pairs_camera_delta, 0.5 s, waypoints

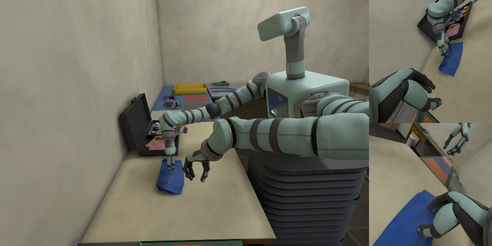R -54 187 857, 5 93 37, -1 37 -93, 39, tips 13 14 104, 18 66 105, 3 65 105. L 40 169 604, 4 92 38, 86 15 -48, 22, tips 13 -22 104, 17 -57 105, 4 -57 105. Base. Camera 548, -4 -93 -38

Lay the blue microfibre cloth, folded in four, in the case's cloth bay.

R: position x=-3 y=+35 z=+13 rotation rx=+0.1 ry=-0.1 rz=+0.1 grip=+1 thumb thumb_x=+0 thumb_y=-1 thumb_z=+0 index index_x=+0 index_y=+0 index_z=+0 middle middle_x=+0 middle_y=+0 middle_z=+0 | L: grip=-1 index index_x=+0 index_y=+0 index_z=+0 middle middle_x=+0 middle_y=+0 middle_z=+0 | base forward=+0 left=+0 turn_left=+0.0
